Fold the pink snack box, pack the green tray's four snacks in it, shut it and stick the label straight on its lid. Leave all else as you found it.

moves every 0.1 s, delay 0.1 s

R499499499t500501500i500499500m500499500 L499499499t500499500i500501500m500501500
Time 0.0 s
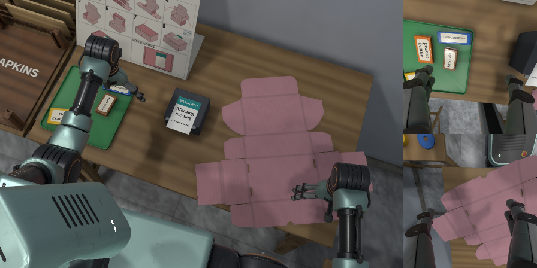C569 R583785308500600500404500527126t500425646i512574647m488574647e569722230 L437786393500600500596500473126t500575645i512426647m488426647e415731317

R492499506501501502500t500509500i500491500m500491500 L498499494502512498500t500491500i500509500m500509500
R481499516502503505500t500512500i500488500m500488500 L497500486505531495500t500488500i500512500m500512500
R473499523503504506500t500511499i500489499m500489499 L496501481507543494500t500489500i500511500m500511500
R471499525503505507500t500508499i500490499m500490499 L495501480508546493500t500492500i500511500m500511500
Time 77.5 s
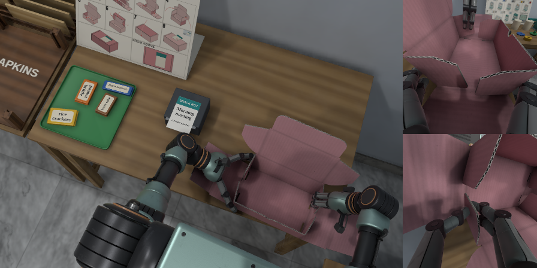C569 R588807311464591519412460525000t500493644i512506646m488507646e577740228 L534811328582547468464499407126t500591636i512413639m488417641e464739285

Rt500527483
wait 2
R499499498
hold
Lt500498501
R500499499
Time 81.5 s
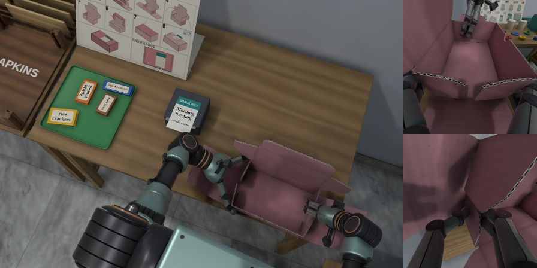C569 R584810311475586544407467512000t500493644i512508647m488506646e567741215 L534809326581547464460500409126t500591634i512415639m488416640e465739284

R498506510500497500500 L498501506
L499500504500499500500
Lt500498502m500501501
Lt500496503i500503502m500502501
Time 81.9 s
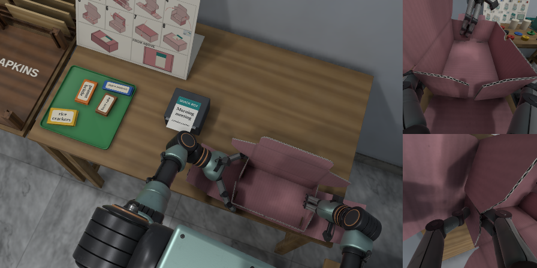C569 R584810313474586544406467510000t500493644i512508646m488506646e568741217 L533809328581547466461500408126t500591635i512415639m488416640e464739285

Lt500494503i500504502m500503501
Lt500493504i500505503m500504502
Li500505503
Li500506503m500503502
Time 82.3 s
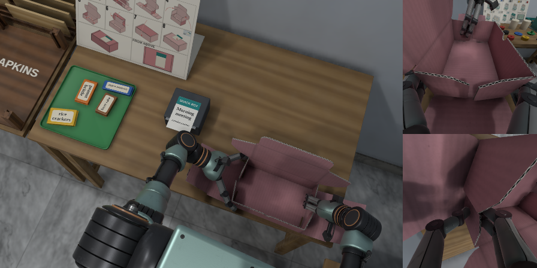C569 R584810313474586544406467510000t500493644i512508646m488506646e568741217 L533809328581547466461500408126t500587637i512417641m488420642e464739285

L501500499t500495503i500507503m500503502
Lt500494503i500508503m500504502
Rt500520488i500477487m500481490 Lt500493504i500508504m500505502
Rt500508496i500491496m500492497 Lt500493504i500508504m500505502
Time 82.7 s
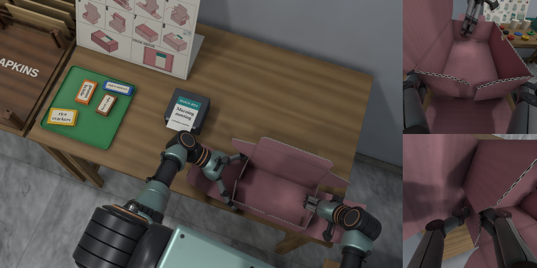C569 R584810313474586544406467510000t500493644i512508646m488506646e568741217 L533809328581547466461500408126t500585638i512420642m488422643e464739285

Rt500499500i500501500m500501500 Lt500488506i500511505m500509504
Rt500498500i500502500m500502500 Lt500487507i500513506m500510505
Rt500497501i500501500m500502500 Lt500491505i500509505m500507504
Lt500495503i500505503m500503502
